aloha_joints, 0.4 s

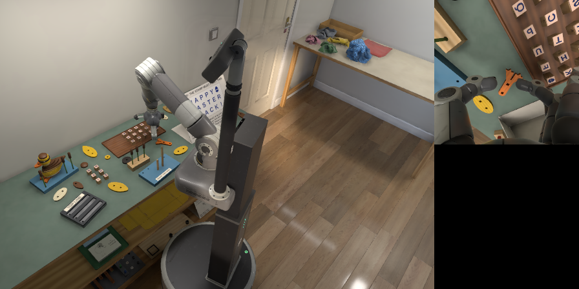R joints -1 49 -35 107 32 45 -19, 528 -234 904, 0 0 -100, 61 -79 0, 32, tips 0 -29 158, 30 122 159, 0 27 160, -30 91 178. Torso joints 854. Base. Camera -350 1008 2202, 26 -70 -67, -90 -42 8
[-0.021, 0.850, -0.609, 1.872, 0.563, 0.779, -0.339, 0.21, 0.000, -0.029, 0.158, 0.030, 0.122, 0.159, 0.000, 0.027, 0.160, -0.030, 0.091, 0.178, 0.854, 0.000, 0.000, 0.000]

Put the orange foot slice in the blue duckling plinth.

[-0.117, 0.915, -0.714, 1.864, 0.680, 0.842, 0.063, 0.21, 0.000, -0.029, 0.158, 0.030, 0.126, 0.155, 0.000, 0.027, 0.161, -0.030, 0.090, 0.178, 0.854, 0.000, 0.000, 0.000]
